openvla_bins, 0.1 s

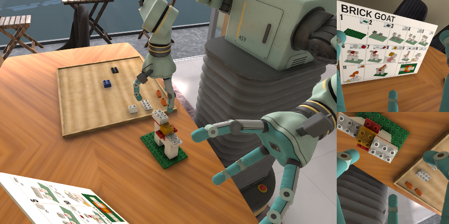R -30 -47 704, -5 76 65, -54 -56 62, 104, tips 0 -63 146, 51 29 147, -50 29 147. L 88 101 343, -84 53 -8, -50 -83 -23, 142, tips 0 82 147, 71 -41 147, -71 -41 147. Base. Camera 1345, 4 -76 -65

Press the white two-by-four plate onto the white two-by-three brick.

125 122 135 128 129 129 153 128 130 128 126 127 128 130 127 128 128 128 128 128 128 128 255 128 128 128 128 128 128 128 128 128 128 128 128
